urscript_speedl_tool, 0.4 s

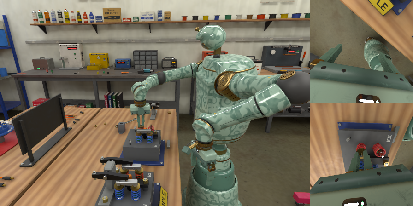R -89 499 996, 0 100 -2, 98 0 18, 13. L 177 524 612, 0 100 0, -31 -1 95, 110. Base. Camera 661, 0 35 94, 100 1 0

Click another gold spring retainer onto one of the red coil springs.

speedl(in_tool([-0.001, 0.000, -0.027, 0.00, 0.00, 0.00]), a=5) # right
rq_move(225) # right
speedl(in_tool([0.000, 0.000, 0.000, 0.00, 0.00, 0.00]), a=5) # left
rq_move(0) # left
set_base([0.000, 0.000, 0.000])
